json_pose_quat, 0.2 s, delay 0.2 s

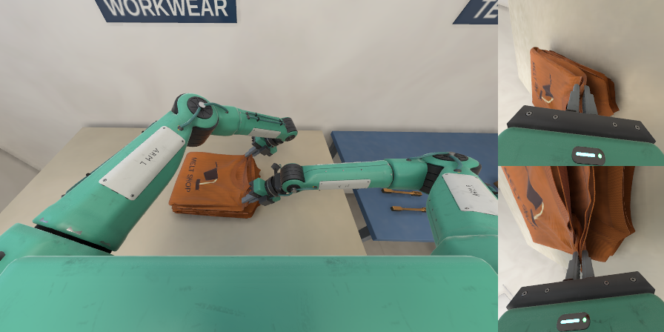R 405 10 95, -2 69 -72, 0 -72 -69, 5. L 629 -1 98, -1 69 -72, 0 -72 -69, 7. Base. Head 0 53. Camera 131 -2 675, 60 0 -80, 0 -100 0
{"right": {"position": [0.405, 0.010, 0.095], "rotation": [0.374, -0.927, -0.004, 0.007], "gripper": 0.005}, "left": {"position": [0.629, -0.001, 0.098], "rotation": [0.375, -0.927, -0.002, 0.002], "gripper": 0.007}, "base": [0.000, 0.000, 0.000], "head": [0.000, 0.919]}

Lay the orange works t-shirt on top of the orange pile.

{"right": {"position": [0.405, 0.003, 0.082], "rotation": [0.380, -0.925, -0.004, 0.007], "gripper": 0.000}, "left": {"position": [0.629, -0.008, 0.086], "rotation": [0.380, -0.925, -0.002, 0.002], "gripper": 0.006}, "head": [0.000, 0.918]}
